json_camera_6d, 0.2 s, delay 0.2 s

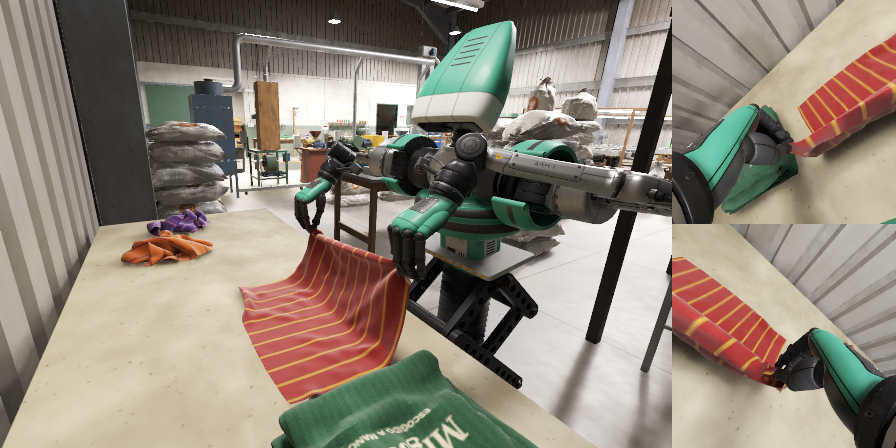R -69 9 916, -2 96 29, -85 13 -50, 0, tips 16 40 125, 21 53 126, 3 49 126, -13 47 121, -28 49 109. L 124 80 575, -1 96 28, 90 -11 42, 0, tips 14 -45 124, 22 -52 126, 4 -43 124, -13 -47 122, -28 -49 109. Base. Camera 1268, 1 -96 -29
{"right": {"position": [-0.069, 0.009, 0.916], "rotation": [0.519, 0.258, -0.815, -0.855, 0.129, -0.503], "gripper": 0.000, "thumb": [0.016, 0.040, 0.125], "index": [0.021, 0.053, 0.126], "middle": [0.003, 0.049, 0.126], "ring": [-0.013, 0.047, 0.121], "little": [-0.028, 0.049, 0.109]}, "left": {"position": [0.124, 0.080, 0.575], "rotation": [-0.437, -0.260, 0.861, 0.899, -0.111, 0.423], "gripper": 0.000, "thumb": [0.014, -0.045, 0.124], "index": [0.022, -0.052, 0.126], "middle": [0.004, -0.043, 0.124], "ring": [-0.013, -0.047, 0.122], "little": [-0.028, -0.049, 0.109]}, "base": [0.000, 0.000, 0.000]}

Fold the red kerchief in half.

{"right": {"position": [-0.068, 0.011, 0.918], "rotation": [0.519, 0.259, -0.814, -0.854, 0.136, -0.502], "gripper": 0.000, "thumb": [0.020, 0.079, 0.103], "index": [0.019, 0.031, 0.115], "middle": [0.005, 0.035, 0.119], "ring": [-0.013, 0.047, 0.121], "little": [-0.028, 0.049, 0.109]}, "left": {"position": [0.126, 0.082, 0.576], "rotation": [-0.434, -0.261, 0.862, 0.901, -0.115, 0.419], "gripper": 0.000, "thumb": [0.020, -0.080, 0.103], "index": [0.019, -0.028, 0.114], "middle": [0.006, -0.036, 0.120], "ring": [-0.013, -0.047, 0.122], "little": [-0.028, -0.049, 0.109]}, "base": [0.000, 0.000, 0.000]}
